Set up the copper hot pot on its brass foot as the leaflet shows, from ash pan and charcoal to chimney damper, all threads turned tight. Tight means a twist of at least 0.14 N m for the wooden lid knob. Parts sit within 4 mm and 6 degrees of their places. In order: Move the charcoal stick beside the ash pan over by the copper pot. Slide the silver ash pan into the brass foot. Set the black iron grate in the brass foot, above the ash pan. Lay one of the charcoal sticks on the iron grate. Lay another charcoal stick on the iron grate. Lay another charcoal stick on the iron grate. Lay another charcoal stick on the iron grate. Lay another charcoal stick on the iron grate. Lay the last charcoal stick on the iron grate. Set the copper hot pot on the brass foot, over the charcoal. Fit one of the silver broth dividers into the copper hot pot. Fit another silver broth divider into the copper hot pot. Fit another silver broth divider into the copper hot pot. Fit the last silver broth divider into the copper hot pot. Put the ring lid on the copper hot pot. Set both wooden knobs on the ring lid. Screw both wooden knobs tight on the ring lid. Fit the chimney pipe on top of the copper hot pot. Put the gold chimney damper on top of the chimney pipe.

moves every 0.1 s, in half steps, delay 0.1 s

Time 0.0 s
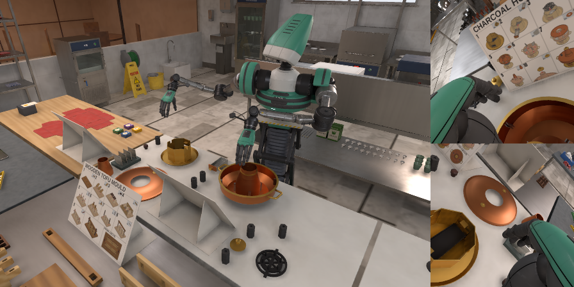C529 R432681677500600500461500408096t515488623i521606624m504606625r487607622l472604602e514661717 L536683545500600500539500592096t515512623i521394624m504394625r487393622l472396602e631640556

hold
R501500499
R500502492
R500504480499498499500
R500508466496496499500
R501512453494494497500
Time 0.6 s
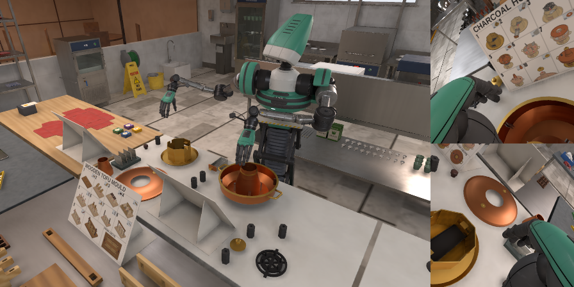C529 R432681674501600499462500408096t515488623i521606624m504606625r487607622l472604602e513662716 L536683545500600500539500592096t515512623i521394624m504394625r487393622l472396602e631640556

R501512439493492496500
R504514425493490496500e481514473
R506514411491490497500e480518466
R509514400490488496500e478516462
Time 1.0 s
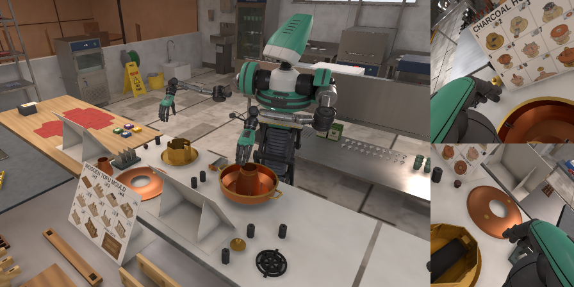C529 R432684663503600496467497406096t515488623i521606624m504606625r487607622l472604602e510663713 L536683545500600500539500592096t515512623i521394624m504394625r487393622l472396602e631640556

R513508390490486496500e474512461
R519508381490486496500e474510458
R524504372490484496500e473510454
R530496367489482497500e470506451
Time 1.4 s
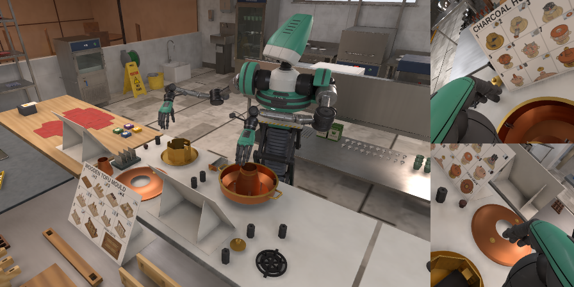C529 R435687641507599490475492403096t515488623i521606624m504606625r487607622l472604602e505666705 L536683545500600500539500592096t515512623i521394624m504394625r487393622l472396602e631640556

R538494364489482497500e470504448
R545490362490482496500e470500448
R550484364491482497500e470496445
R554480368492482500500e470492445
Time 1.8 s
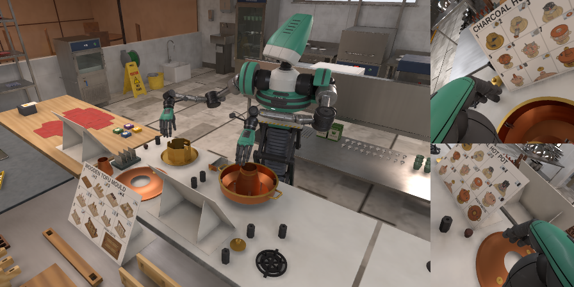C529 R444685609512598485489486402096t515488623i521606624m504606625r487607622l472604602e497666692 L536683545500600500539500592096t515512623i521394624m504394625r487393622l472396602e631640556

R560476374493482501500e471488447
R564476381493482501500e470482448
R567476389496484501500e471478449
R566476399497486503500e474474452
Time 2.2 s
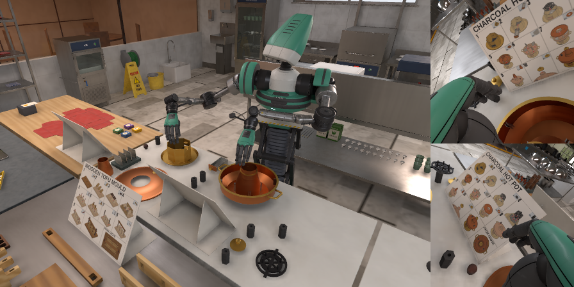C529 R456681584514598483502483401096t515488623i521606624m504606625r487607622l472604602e490662680 L536683545500600500539500592096t515512623i521394624m504394625r487393622l472396602e631640556

R563478410499486504500e476468456
R559484423500488506500e476464462
R555488436501490507500e477462469
R548492446501494507500e479460473
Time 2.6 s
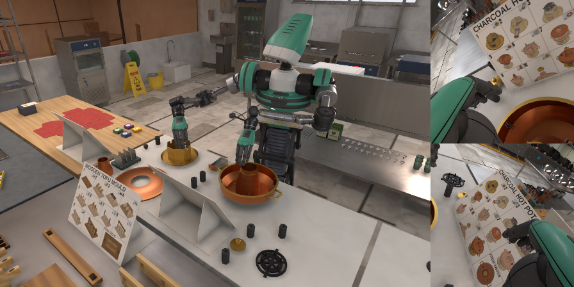C529 R467678568512598486511484402096t515488623i521606624m504606625r487607622l472604602e486656673 L536683545500600500539500592096t515512623i521394624m504394625r487393622l472396602e631640556

R541494456503496506500e481458479
R529498467503498506500e483456483
R521504476504500507500e484456487
R513508484506502506500e486456492
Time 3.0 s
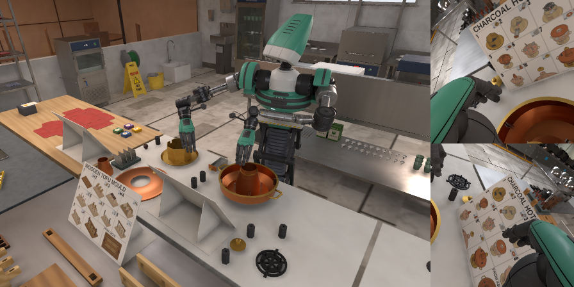C529 R475677559508599489515488402096t515488623i521606624m504606625r487607622l472604602e482648668 L536683545500600500539500592096t515512623i521394624m504394625r487393622l472396602e631640556

R506510491506504506500e487456496
R497510497506506506500e490462499
R492512503506508506500e493468504
R486514509504508504500e493466507
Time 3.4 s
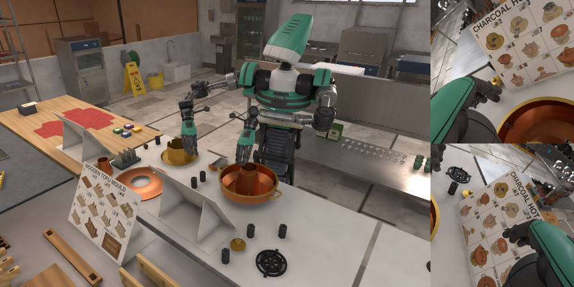C529 R476679557504600493513493401096t515488623i521606624m504606625r487607622l472604602e480639667 L536683545500600500539500592096t515512623i521394624m504394625r487393622l472396602e631640556

R483514511504508504500e494468509
R480514514504510501500e496472510
R482514516504510501500e497478511
R480514517504510501500e497478509
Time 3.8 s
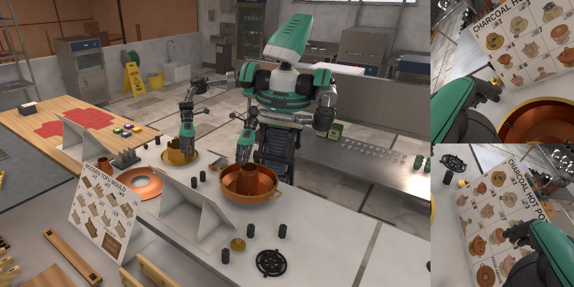C529 R473682559501600497507497400096t515488623i521606624m504606625r487607622l472604602e479633668 L536683545500600500539500592096t515512623i521394624m504394625r487393622l472396602e631640556

R482514516503510503500e499480513
R482510516501508501500e499484510
R485510516503508500500e499488507
R486510514501506499500e499490504
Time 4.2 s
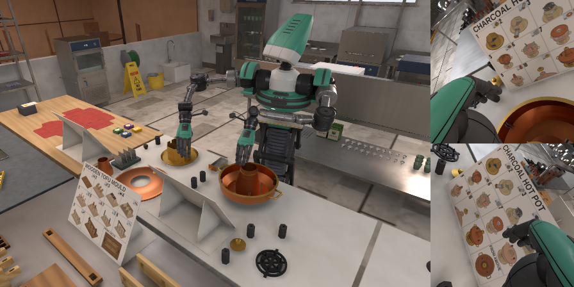C529 R469685563500600499500499400096t515488623i521606624m504606625r487607622l472604602e478629670 L536683545500600500539500592096t515512623i521394624m504394625r487393622l472396602e631640556

R486506511500506500500e500494508
R489504509e500494506
R496504507501502501500
R499502504
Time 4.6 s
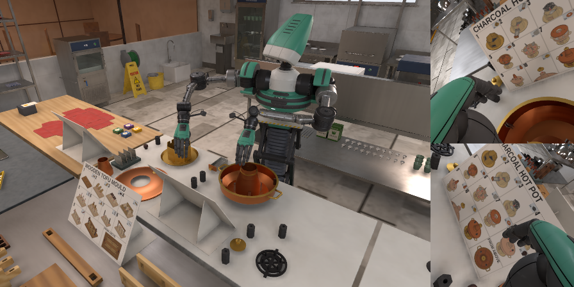C529 R466687566500600500496500400096t515488623i521606624m504606625r487607622l472604602e478627672 L536683545500600500539500592096t515512623i521394624m504394625r487393622l472396602e631640556

R500500500500502500500
hold
hold
R500498500
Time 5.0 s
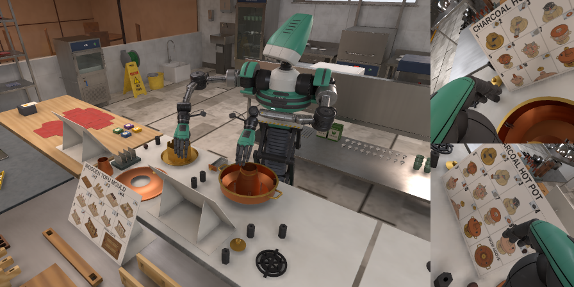C529 R466687566500600500494500400096t515488623i521606624m504606625r487607622l472604602e478627672 L536683545500600500539500592096t515512623i521394624m504394625r487393622l472396602e631640556

hold
hold
R501498501
hold
R500498500
R500498500
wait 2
Rm500497500
Ri498500500m500480498r500487501l500497502
Ri496500500m501453483r500460494l502476507
